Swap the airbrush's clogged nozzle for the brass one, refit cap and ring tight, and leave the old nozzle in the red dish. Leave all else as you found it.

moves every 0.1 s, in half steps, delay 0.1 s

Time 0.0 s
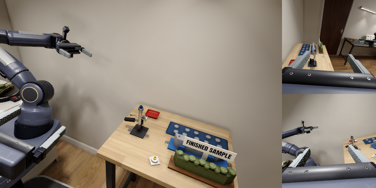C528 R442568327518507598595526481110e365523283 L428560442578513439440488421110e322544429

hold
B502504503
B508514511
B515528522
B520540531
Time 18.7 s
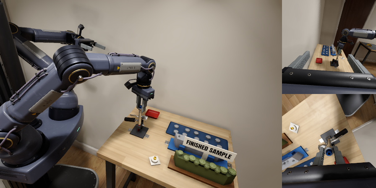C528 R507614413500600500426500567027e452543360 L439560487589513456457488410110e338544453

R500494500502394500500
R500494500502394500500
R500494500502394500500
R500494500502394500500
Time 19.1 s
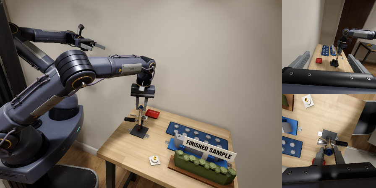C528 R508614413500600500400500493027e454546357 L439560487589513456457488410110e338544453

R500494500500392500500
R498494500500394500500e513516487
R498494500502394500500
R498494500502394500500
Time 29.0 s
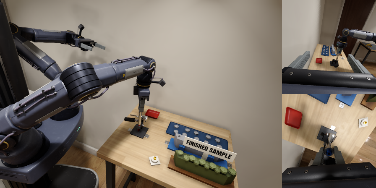C528 R508614413500600500519500402027e459552352 L439560487589513456457488410110e338544453

R498492498500398500500
R496498498500438500500
R496502498500478500500
hold
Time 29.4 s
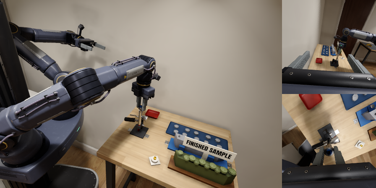C528 R508613413500600500570500429027e461555350 L439560487589513456457488410110e338543453

hold
R498498500
L500500496500500500460
R498494500 L512504491504502504460
R500488498 L531508482508506508460
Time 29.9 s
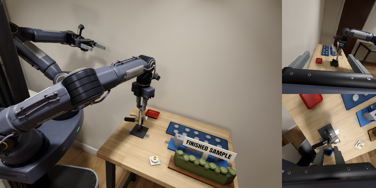C528 R508613413500600500570500429027e461555350 L440560487589513456457488411110e338544453

R500480498 L554516469513510513500
R498472500 L570522459517514515460
R496462500 L578524454519516517460
R496452498 L583526450521516519471
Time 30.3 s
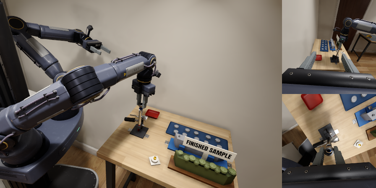C528 R508608413500600500570500429027e461554351 L453564480582528450450493414066e344538457

R493446488500502500500 L581528446521514519500
R485438475500506500500e487480485 L581528444521514519500
R472440455500512500500 L575526442519514519500
R461442438500518500500 L575528438519514519500
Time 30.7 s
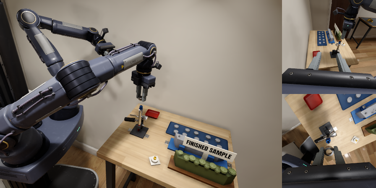C528 R506596410500600500568500427027e458550350 L471571468570547447441498419044e359528465

R456444430500520502500 L571528438519512517500
R454442428500520502500 L569528433517512515500
R454442428500520500500 L566528427517512515500
R456444430498520500500 L558530425515512515500
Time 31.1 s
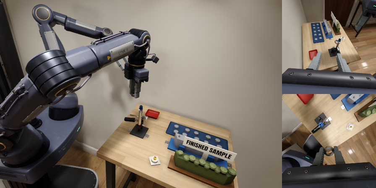C528 R497584395500600500556500417027e449541337 L487578454558563448433500426044e376522471

R457446434498520502500 L552530421513510513500
R463452442500518502500 L546530416511508511500
R470464456500512500500 L540530414512508509500
R480474469500508500500 L537532408510508508500
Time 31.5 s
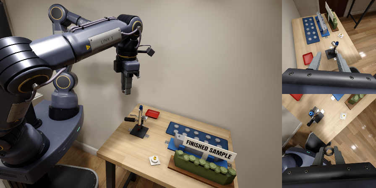C528 R488573382500600500544500410027e438534327 L499585437547574451427500431044e394520476

R489488485 L535532412510506508500
L532536414510506508489
R498498500 L526548427508506506500
L519558443506504504500
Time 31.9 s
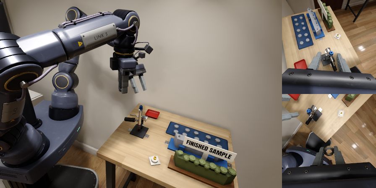C528 R487571379500600500542500409027e434532324 L507593417539580454424500435044e415521477

L510552468
L503540488
L498520500
hold
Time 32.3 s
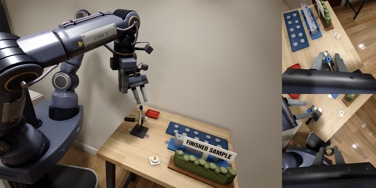C528 R487571379500600500542500409027e434532324 L509604411537581455423500436033e426523475

hold
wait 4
L496496500
hold
hold
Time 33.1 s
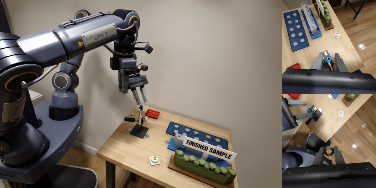C528 R487571379500600500542500409027e434532324 L509604412537581455423500436033e426523475

hold
L498512500500500500494
L498524500
L498526500
L498522498
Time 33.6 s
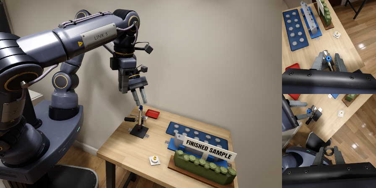C528 R487571379500600500542500409027e434532324 L509606412537581455423500436033e427524475

L496512498
L498504500
hold
L498498500500500500486
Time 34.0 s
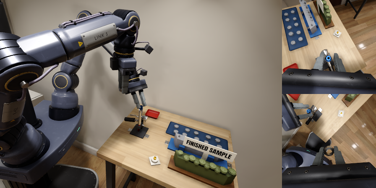C528 R487571379500600500542500409027e434532324 L509610411537581455423500436027e429524475

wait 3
L498498500500500500496
hold
hold
L498496500
L498494500
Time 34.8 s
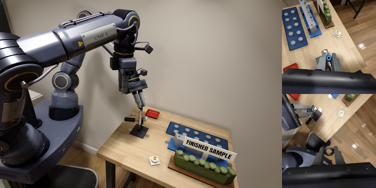C528 R487571379500600500542500409027e434532324 L509610412537581455423500436015e429524475

L498488500
L498482500
L498472500
L496464504
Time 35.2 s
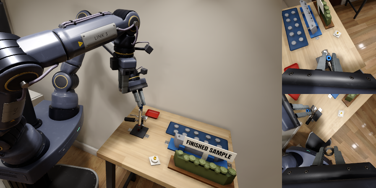C528 R487571379500600500542500409027e434532324 L509607412537581455423500436015e428524475

L493468526500494500500
L489480550500488500500
L484512569500482500500
L482542577500480500500
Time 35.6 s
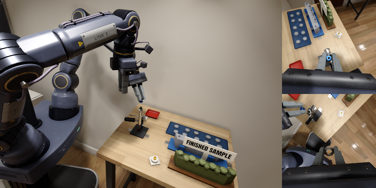C528 R487571379500600500542500409027e434532324 L508601417539581457426500433015e421522476

L484558577500480500500
R498500500 L484566575500480500500
L487574567500482500500
L487580557502486500500
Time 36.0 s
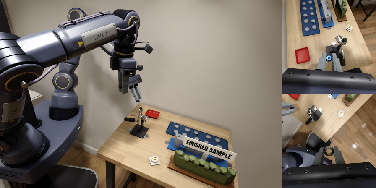C528 R487571379500600500542500409027e434532324 L505613434545581463437500423015e417522478

R498498500 L490586542502490500500
L493590526500494500500
L495590512500496500500
L496586504
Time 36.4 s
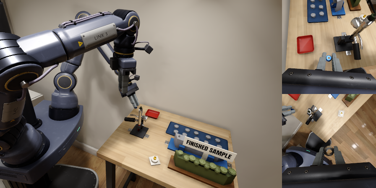C528 R487571379500600500542500409027e434532324 L503632443548581467443500418015e426526483

L496568498
L498546498
L498532498
L498522500500500500512
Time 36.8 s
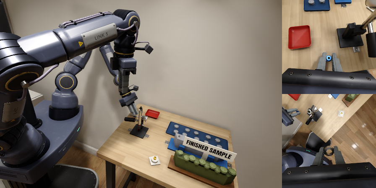C528 R487571379500600500542500409027e434532324 L503647444548581467444500417015e438535489

L498510500
hold
hold
L498498500
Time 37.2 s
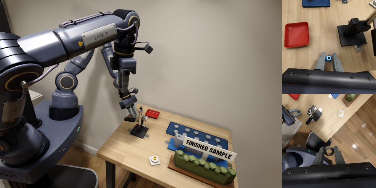C528 R487571379500600500542500409027e434532324 L503650444548581467444500417027e441537490

hold
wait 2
L498482500
L498462500
L498438498
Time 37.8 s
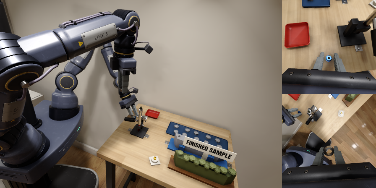C528 R487571379500600500542500409027e434532324 L503649444548581467444500417027e439536490

L498420496
L500408492500502500500
L501400488500504500500e428460468
L501402482500506500500
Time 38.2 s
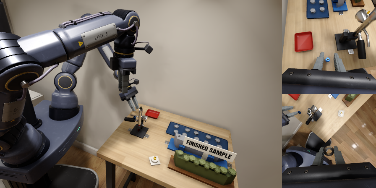C528 R487571379500600500542500409027e434532325 L503633443548581467444500417027e427526482

L505404474500506500500
L508408458500510500500
L509422444500514500500
L512438425500520500500
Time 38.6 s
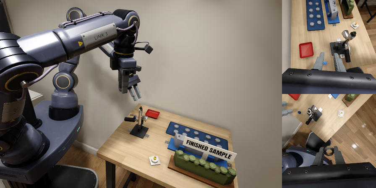C528 R487571379500600500542500409027e434532325 L504612437546582465439500420027e415521478

L514460413500522500500
L517474409500524500500
L514484417500522500500
L509500442498514498500
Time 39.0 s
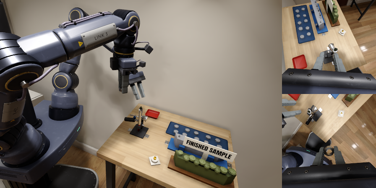C528 R487571379500600500542500409027e434532325 L507603420540582458428500431027e420522476

L504516470498508498500
L499514490
L498504498500500500500
hold
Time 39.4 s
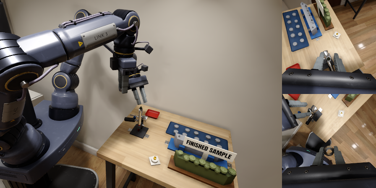C528 R487571379500600500542500409027e434532324 L509604412537581455423500437027e426523475

hold
L498512500500500500497
L496526500
L496530500
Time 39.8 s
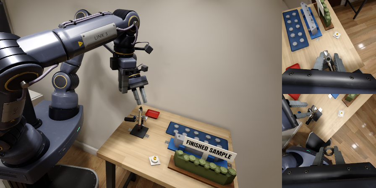C528 R487571379500600500542500409027e434532324 L509605412537582455423500436027e427523474

L498524500
L498512500
hold
hold
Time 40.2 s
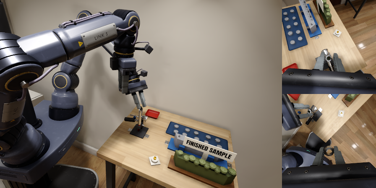C528 R487571379500600500542500409027e434532324 L509611412537582455423500436024e429524474

L498498498500500500485
hold
L498500500
hold
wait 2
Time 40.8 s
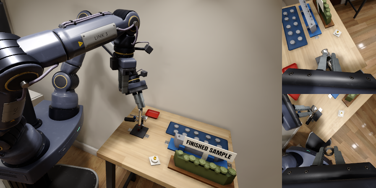C528 R487571379500600500542500409027e434532324 L509611412537582455423500436011e429524474

L498498500500500500497
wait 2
L498494500
L498488500
L498484498
L498480498
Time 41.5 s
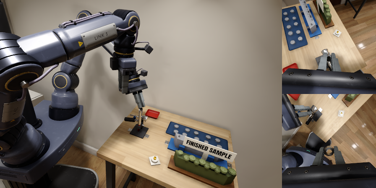C528 R487571379500600500542500409027e434532324 L509610412536582455423500436011e429524474

L498464500
L502452506500498498500
L512462531500492498500
L527484555500486498500
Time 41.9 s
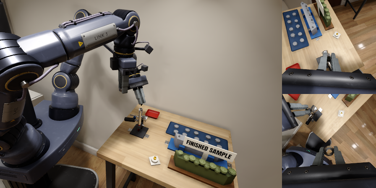C528 R487571379500600500542500409027e434532324 L509603412537581455423500436011e425523474

L535520568498484500500
L535552568498484500500
L533566568500484498500e533518518
L535568570500482498500
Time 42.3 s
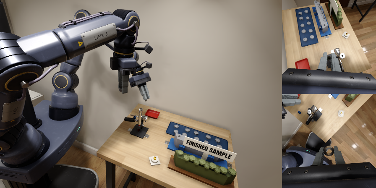C528 R487571379500600500542500409027e434532324 L516606425542581459431500428011e426524476

L535568570498482498500
L533568568498482498500
L533568570500482498500
L533566568500482498500
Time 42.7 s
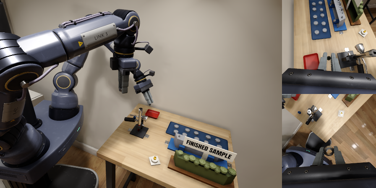C528 R487571379500600500542500409027e434532324 L524622440548580464441500419011e435529481

L531564564500484498500
L525560555500486498500
L516548535500492498500
L505536514500496500500
